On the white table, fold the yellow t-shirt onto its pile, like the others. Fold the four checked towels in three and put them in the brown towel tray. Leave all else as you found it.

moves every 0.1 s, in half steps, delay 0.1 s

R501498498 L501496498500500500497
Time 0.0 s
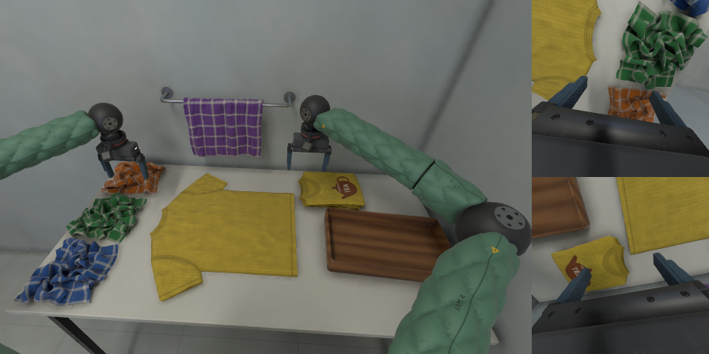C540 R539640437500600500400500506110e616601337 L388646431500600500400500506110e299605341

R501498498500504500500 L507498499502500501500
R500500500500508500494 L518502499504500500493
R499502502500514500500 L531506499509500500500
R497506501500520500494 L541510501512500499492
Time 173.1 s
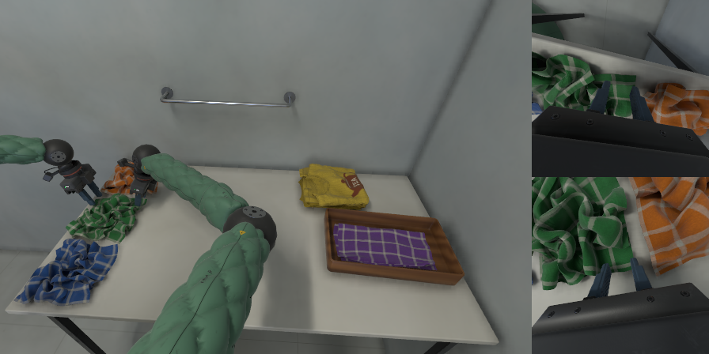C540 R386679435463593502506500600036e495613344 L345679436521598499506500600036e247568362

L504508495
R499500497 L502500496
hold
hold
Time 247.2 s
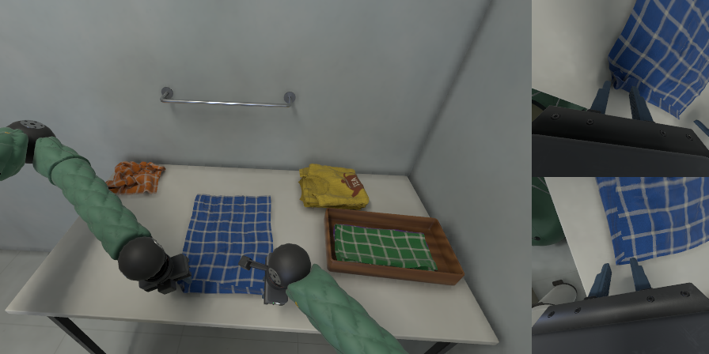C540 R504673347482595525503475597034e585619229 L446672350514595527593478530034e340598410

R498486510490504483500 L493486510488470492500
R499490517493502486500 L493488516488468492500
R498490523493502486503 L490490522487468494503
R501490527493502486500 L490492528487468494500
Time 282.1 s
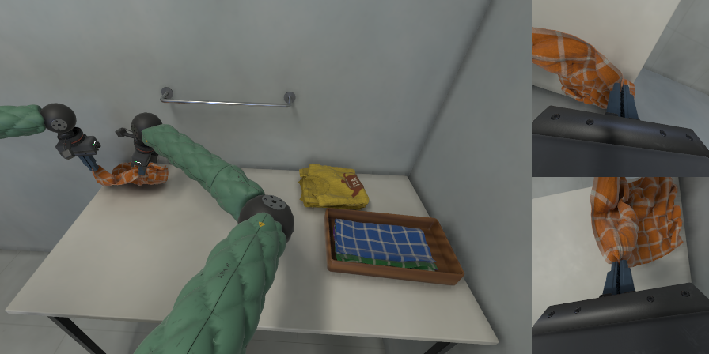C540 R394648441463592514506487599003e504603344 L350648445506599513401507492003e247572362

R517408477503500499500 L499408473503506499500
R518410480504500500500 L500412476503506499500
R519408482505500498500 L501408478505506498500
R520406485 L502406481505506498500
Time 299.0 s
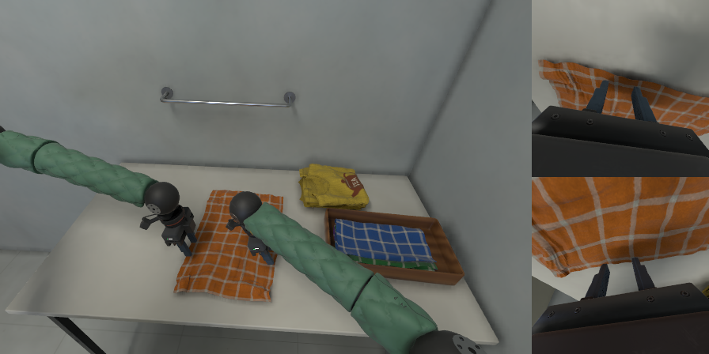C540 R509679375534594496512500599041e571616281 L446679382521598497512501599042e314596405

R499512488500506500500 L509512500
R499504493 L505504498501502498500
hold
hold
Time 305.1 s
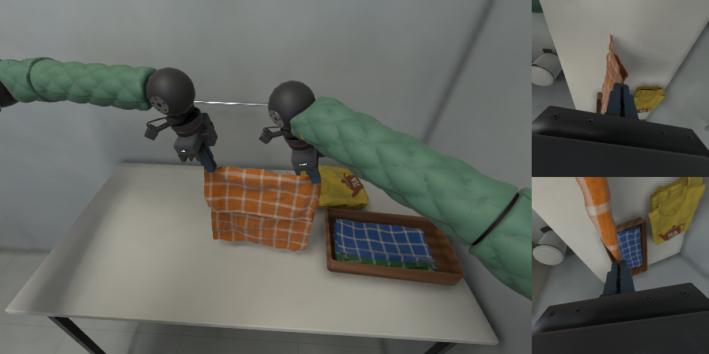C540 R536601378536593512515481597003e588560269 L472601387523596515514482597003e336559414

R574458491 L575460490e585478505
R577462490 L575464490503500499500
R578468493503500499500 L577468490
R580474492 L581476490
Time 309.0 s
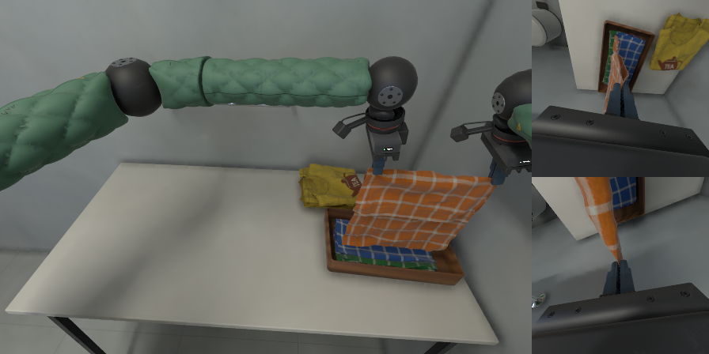C540 R632594368535593508512486598003e595558238 L568594376522597511512487598003e430552392

R503534499494500499500 L502534501494500499500e522532490
R500540500494500499500 L501540498494500499500e519538491
R499542506493500501500 L499542506493500501500e520540489
R500536515493500501500 L500538515493500501500e518538493
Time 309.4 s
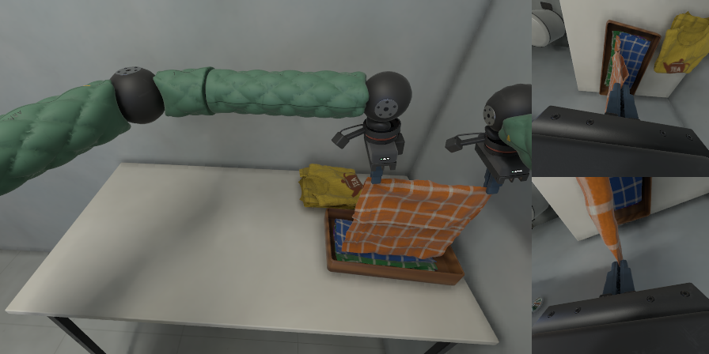C540 R633602368535594504512491599003e595559240 L569602376522597506512491599003e430557392

R500530524493500501500 L500532524494500499500e517538490
R498524534494500499500 L501524533494500499500e516534489
R498524534496500500500 L498524534494500499500e520528489
R500524535496500500500 L498526534
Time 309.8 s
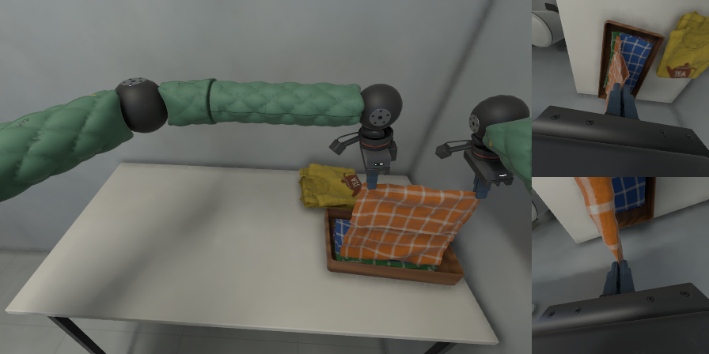C540 R634610373534594500512496599003e594561248 L570609381521598502512496599003e430562392

R500524535 L500524535498500499500
R497524536496498498500 L500524535497500501500
R501524533 L500526535497500501500
R500526535498500499500 L498526534498500499500
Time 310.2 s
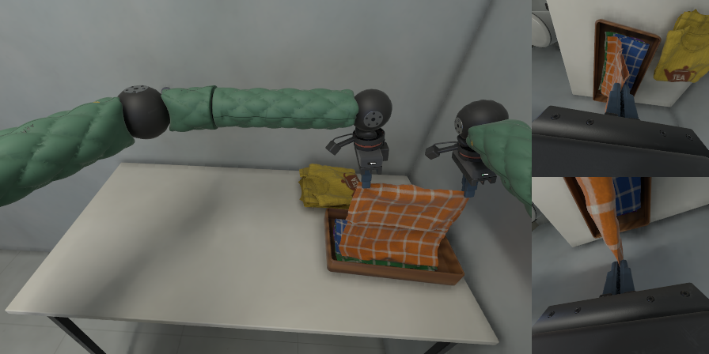C540 R634616381534594497512499599003e592564257 L570616389521598499513499599003e431566392

R498528534 L498528534498500499500
R498526534 L498526534
R499526532 L500528530
R499528532 L500530530
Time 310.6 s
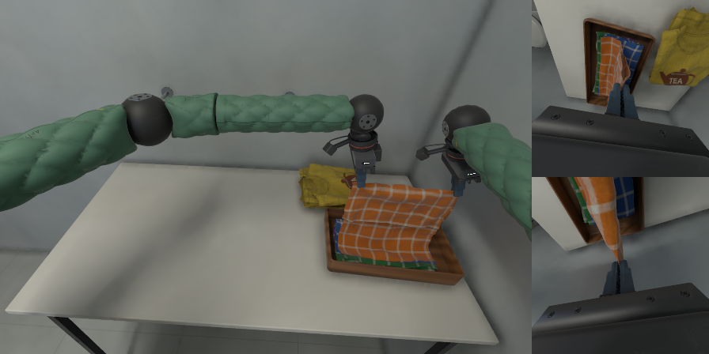C540 R635623389534594496512500599003e589566266 L571622397521598497513500599003e431571391

R499528532 L499530532
R500528530 L499530532
R499528532 L498528534e530520476
R499528532 L499528532e531516474
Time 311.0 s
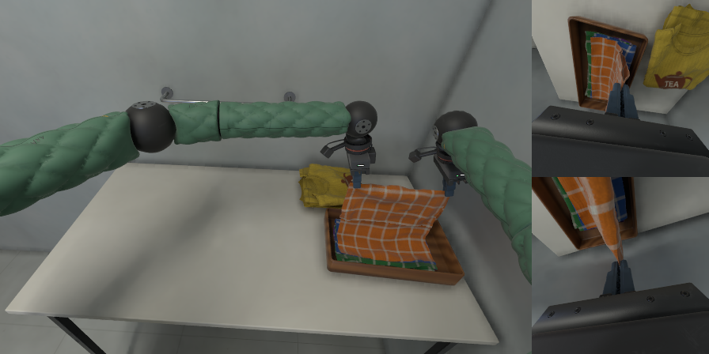C540 R636630396534594496512500599003e586569274 L571630404521598497513500599003e432575390

R497528531 L499528532
R498528530 L498530530
R498528525 L498528523503500499500
R499524517504500500500 L497524516505500498500
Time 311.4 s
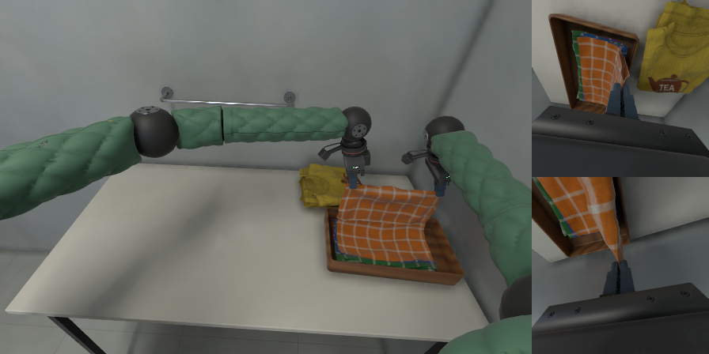C540 R636637403534594496512500599003e582573283 L572637411521598497513500599003e434577389

R497518512 L497518512
R496510505505500498500 L496510505504500500500
R495504502 L496504500
L496500498
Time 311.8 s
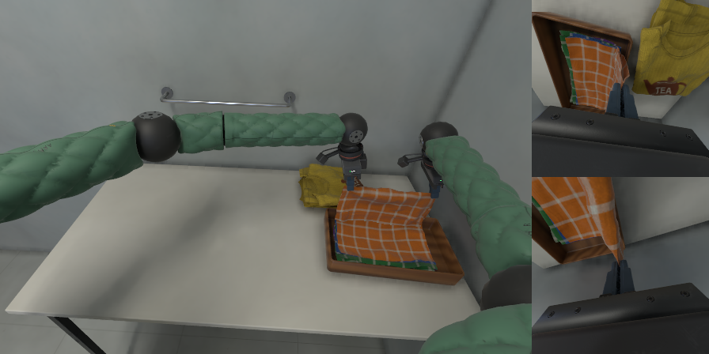C540 R636642406534594498512497599003e580575285 L572642414521598500513497599003e435579388

hold
R496496498
hold
hold
hold
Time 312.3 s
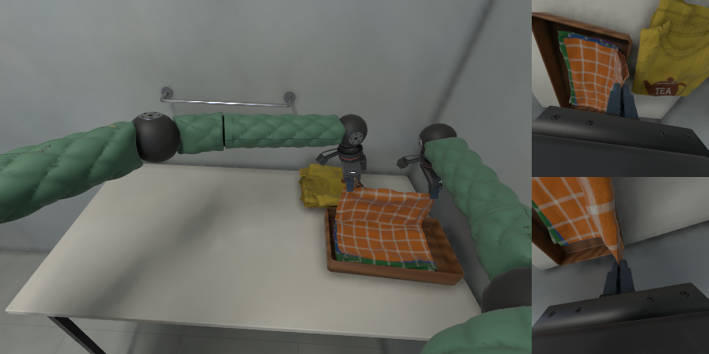C540 R636642406534594499512497599003e580575285 L572642414521598500513497599003e435580388

hold
R496500494502500501500 L496500494503498499500
R495504487504500500500 L496504489
R496508480504500500500 L495508482504500500500
R496510474506500501500 L494512475507500499500
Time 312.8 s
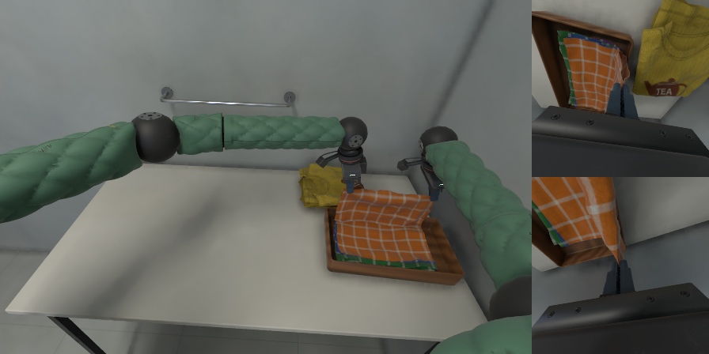C540 R636644405534594501512495599003e581576282 L572644413521598502512495599003e434580388

R495516467507500499500 L493516466507500499500
R492518464507500499500 L492518464507500499500
R490522463507500499500 L493522462507500499500
R492526464506500501500 L492526464e515518487
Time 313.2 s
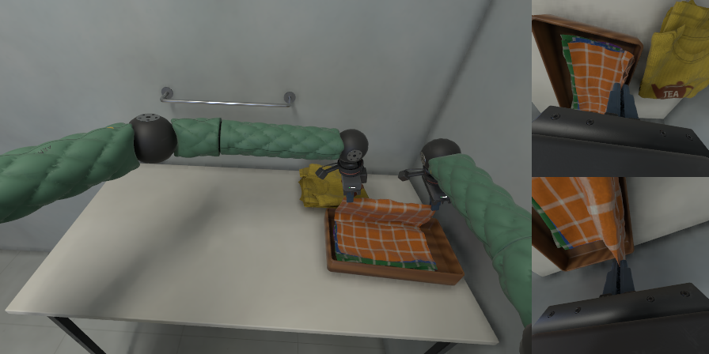C540 R635648398535594505512490599003e586578273 L571648406522597508512490599003e432582390

R494528464504500500500 L494528464504500500500
R496528465504500500500 L495526467504500500500
R493530466504500500500 L493528466504500500500
R494530464504500500500 L493530466
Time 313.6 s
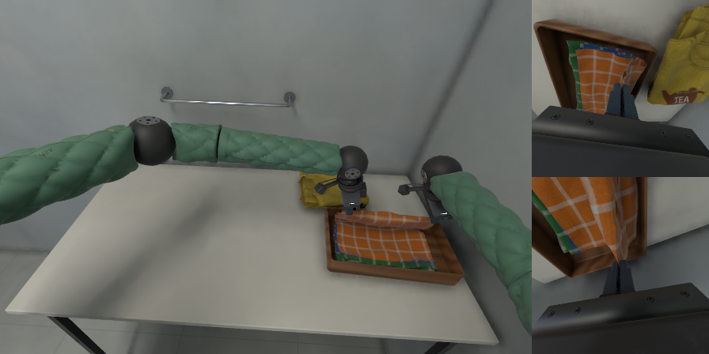C540 R634655391535593509512486598003e589581263 L570655399522597511512486598003e431584390

R493528466 L494530464503500499500
R494528464502500501500 L494530464503500499500
R493528466503500499500 L494528464503500499500
R494528464 L494528464
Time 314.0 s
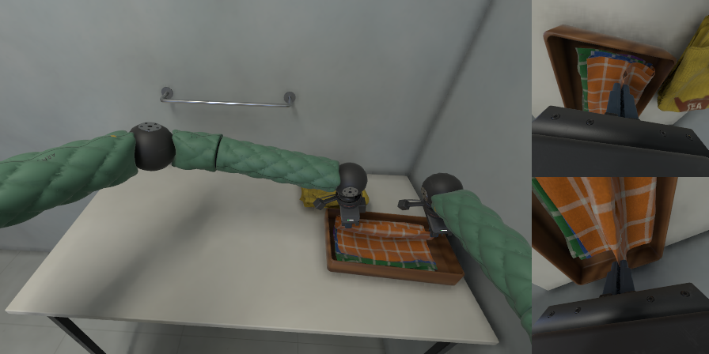C540 R633662383535593511512484598003e591583255 L569662392523597513512484598003e430587390

R492528464 L492528464e521520483
R494528464 L492528464
R495524467497500501500e498510499 L492524468
R494518473 L495520472496500500500
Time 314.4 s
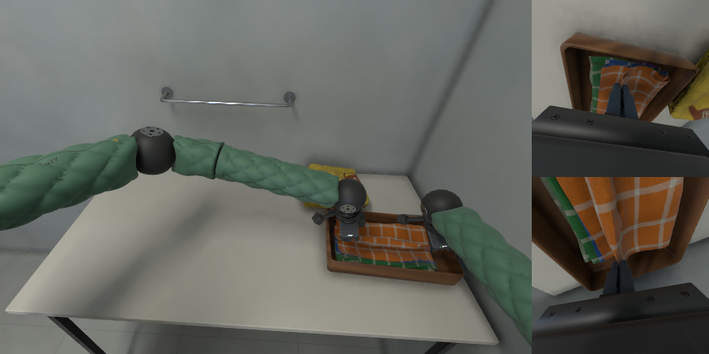C540 R632669376536593511512483598003e592586248 L568668384523596514511484598003e431590389

R495512478496500500500 L495514478
R494508484 L496508485497500501500
R495502491
L497498497
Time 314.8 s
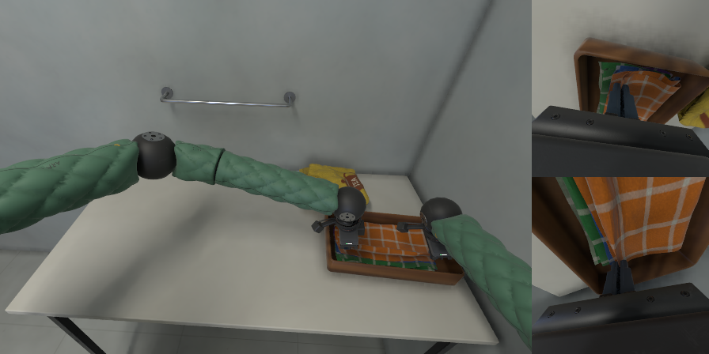C540 R632672372535593509512486598003e593586246 L568672380522597511512486598003e431593388

hold
hold
R497498497498500499500 L497498497498500499500
R499498493 L496500494
R497498492497500501500 L495500491498500499500
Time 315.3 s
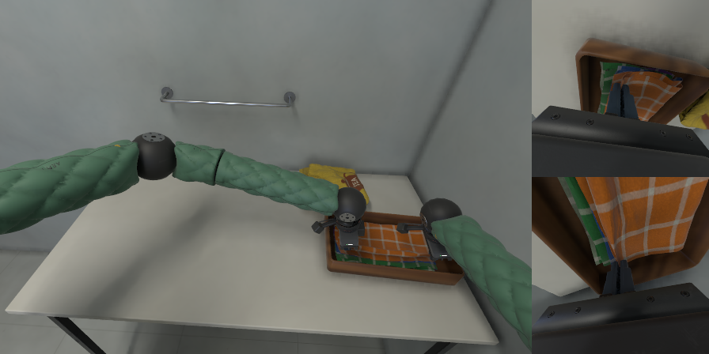C540 R632672372536593508512487598003e593586246 L568672380522597510512487598003e431593388

R497498492497500501515 L497498492497500501515
R495496496494500499500 L498498495493500501500
R497494497491500500500 L497496497491502500500
R497494501
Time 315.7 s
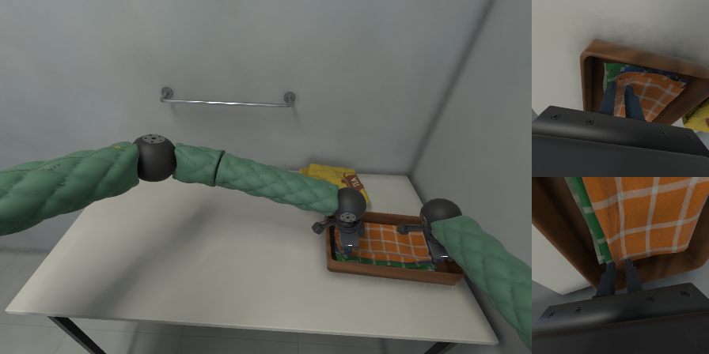C540 R632673371535593505512490599018e593586246 L568673378522597507512490599018e431594388

hold
hold
R497494497 L497494497
R498486495498500499503 L498488495497500501500
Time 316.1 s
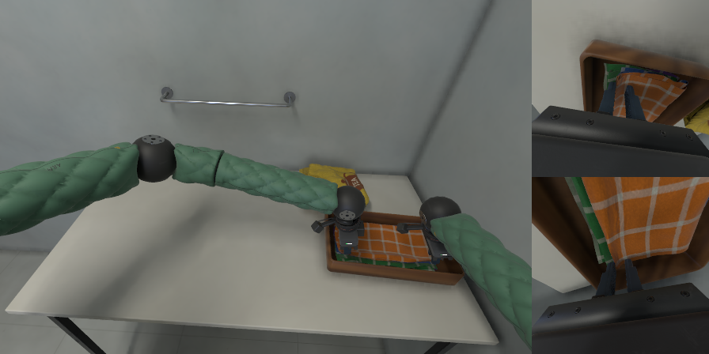C540 R632673371535594504512492599018e592585247 L568673378522597506513492599018e430595388

R497478492496500500505 L496478494496498500505
R494468495496500500500 L494468495496498500500
R491458496498500499507 L490458498498500499508
R487448501 L487448499
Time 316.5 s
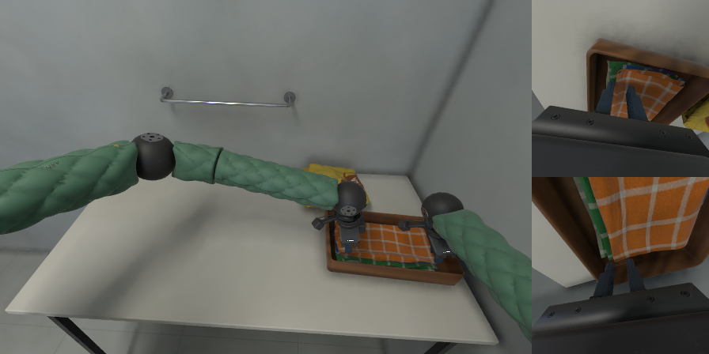C540 R631668370535594501512494599026e593584247 L567668378521598503512494599026e430594389

R482442501502500501500 L482442501503500499500e499474506
R479440504 L479440504e499470508
R477440503503500499504 L476440505502500501503
R478448505 L479450504502500501500
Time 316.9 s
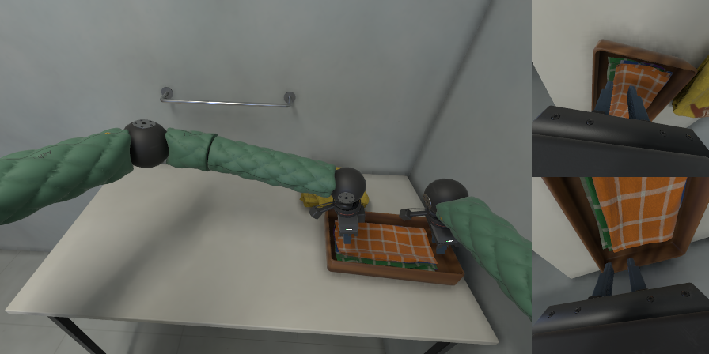C540 R628657370535594503512493599030e594580245 L564656378522597504512493599029e426587392

R482456505 L480458504
R486468502 L485468504
R488474501502500501500 L490474502
R491484500 L494484499
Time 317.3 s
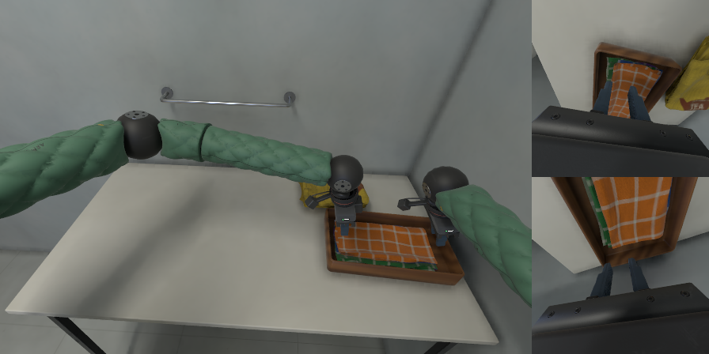C540 R625649371535594503512492599030e594577244 L560649379522597505512492599029e423583395

hold
hold
R498496499
R496494500500500500503 L496496500503500499503
R485492500 L484492502
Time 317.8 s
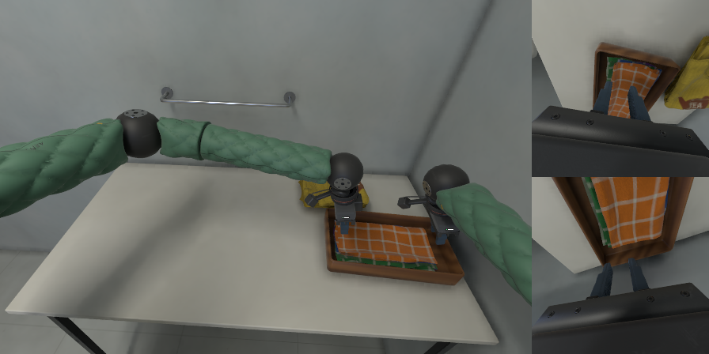C540 R625648372535594504512491599030e594576244 L560648379522597505512492599029e422582396

R473488501499500502507 L471488500500500500508
R460482502500498504500 L455484502
R448478503501498507506 L444480503499498502506e469494517
R437476503501498507500 L430476504e460488521
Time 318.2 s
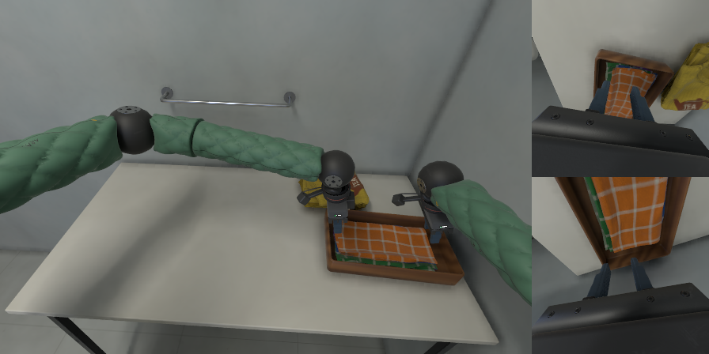C540 R618646372532594504511491599043e594576244 L554646380522597506512491599043e418581398

R426474504500498509507 L422474503501498503507
R417472505500498511500 L412474505
R412472507500498511507 L407472507499498502507
R412474507500498511500 L405476506498498504500e430492524
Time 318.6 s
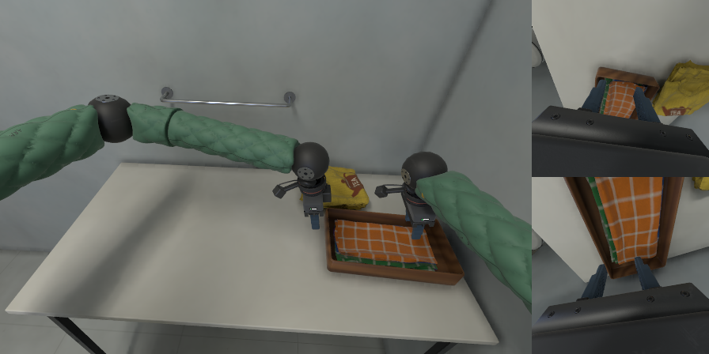C540 R603641374526596505510492599057e594575244 L537641381521598507510491599057e404577405

R410478506501496512507 L404478505500498504506e434490521
R412480505502498510500e495500526 L406480504e428496518
R411482504500498509506 L405482501499498502506e425500517
R409482508499498506500 L404484503e424496514
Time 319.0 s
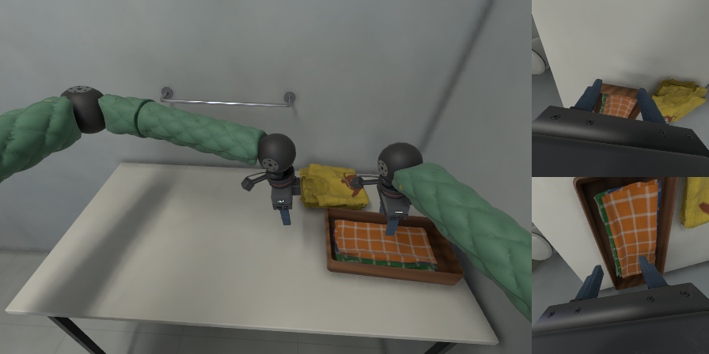C540 R584637375519598507509491599070e594574246 L517637383519598507509491599069e386574411

R405484508499498506506 L400486504499498502507e423496511
R405482508501498507500 L400484504e422492509
R407484507501498507506 L403486503501500503506e421498506
R407486507499498506500 L405486501e422502503
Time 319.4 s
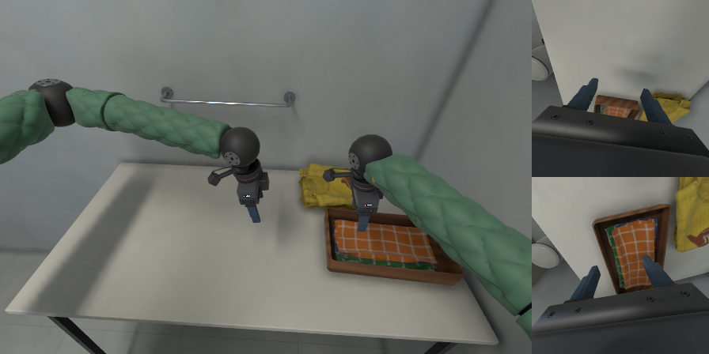C540 R564634377514599507508491599082e593574251 L496634384518598508508491599082e367572414

R407486507499498506506 L404486503499498502506e417500500
R407488507499500506500 L402488504e414498497
R403488507499498506506 L400488504499500502506e411498493
R405488506500498504500 L403490503499500502500e417498489
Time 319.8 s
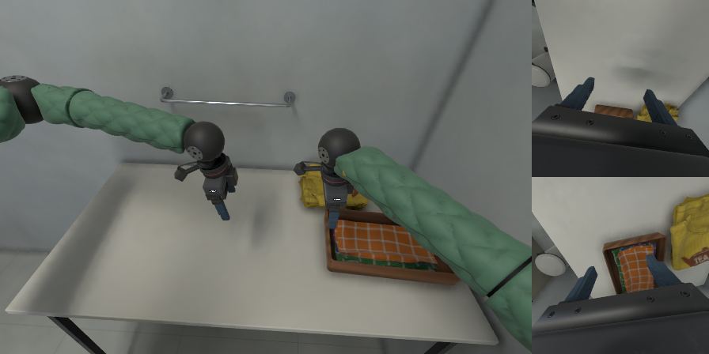C540 R545632379510599507508492599094e591575259 L476632386517598508507491599094e347570415

R407488507502498505506 L405488501499498502506e416498487
R407490507501498507500 L403490501e411500482
R405492508499498506505 L404492503501500503505e410496480
R409492508500500504500 L408492505
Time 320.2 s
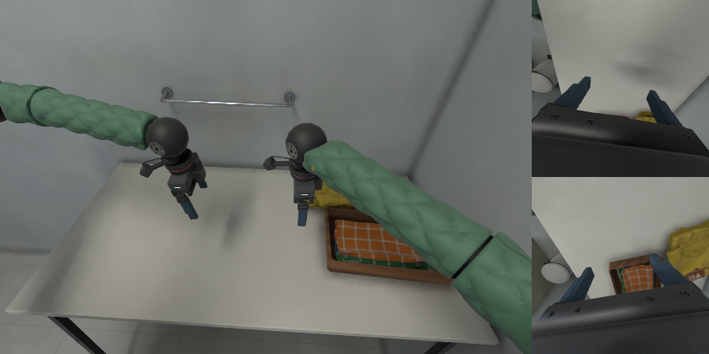C540 R525630381505600508507492599105e588576267 L455630387516598508507491599105e326569412

R416494506500500504504 L416494502499498502503
R428496505500498504500 L426496500499498502500
R439496504500498504500 L438496501
R455498502 L454496499
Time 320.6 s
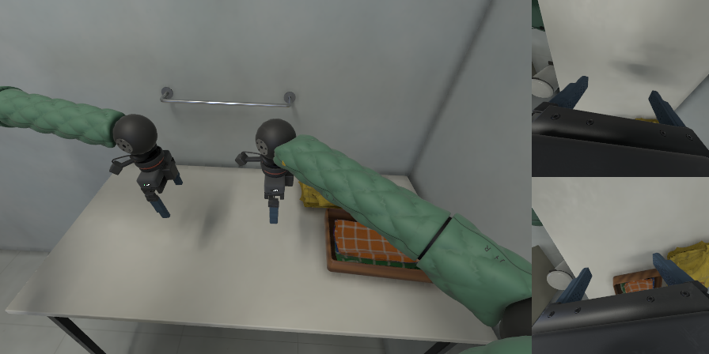C540 R508629383503600508506492599109e584577278 L438629388515599508506491599108e308568407

R467498501501500503500 L468498499
R484498497 L484498497
hold
hold
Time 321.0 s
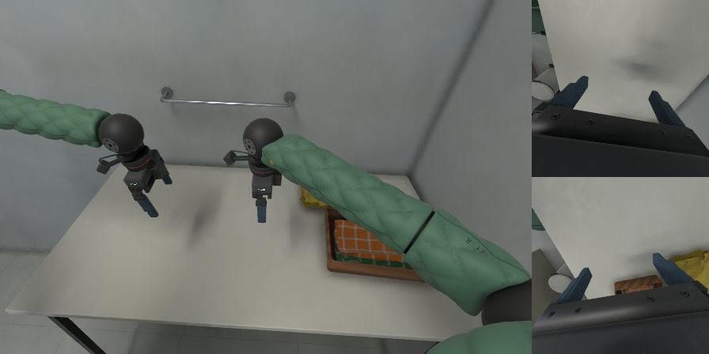C540 R502629384501600508506491599109e581578282 L432629388515599508506491599108e299568403

hold
hold
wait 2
R502498495 L504498495
hold
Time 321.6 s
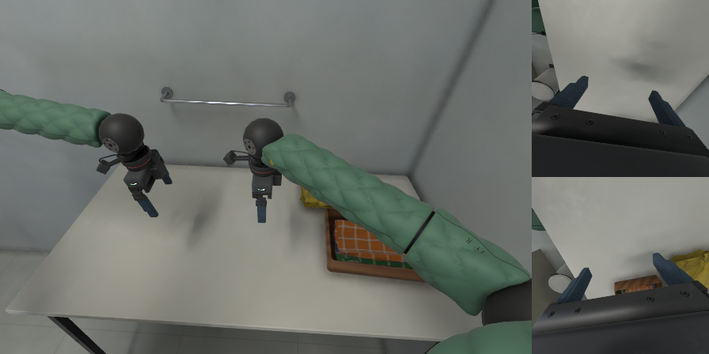C540 R502629384501600508506491599109e581578282 L432629388515599508506491599108e299568403

hold
hold
R501496498 L499496497
hold
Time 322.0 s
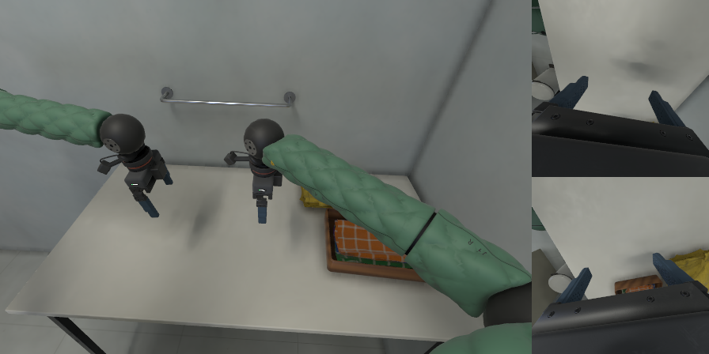C540 R502629384501600509506491599109e582578282 L432629388515599508506491599108e300568403

hold
hold
hold
hold
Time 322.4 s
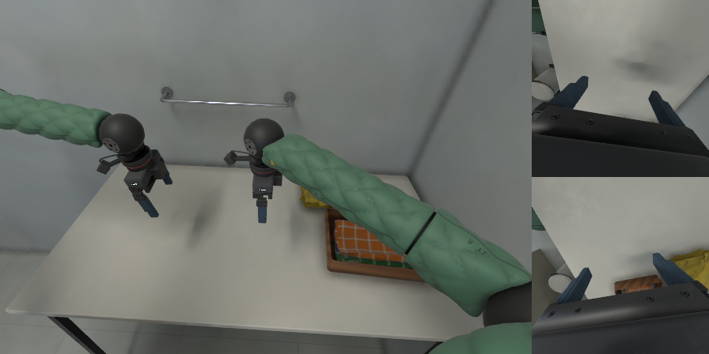C540 R502629384501600509506491599109e582578282 L432629388515599508506491599108e300568403

hold
hold
hold
hold
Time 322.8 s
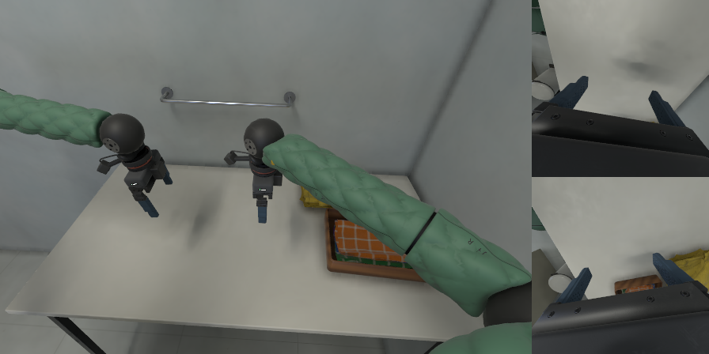C540 R502629384501600509506491599109e582578282 L432629388515599508506491599108e300568403

done
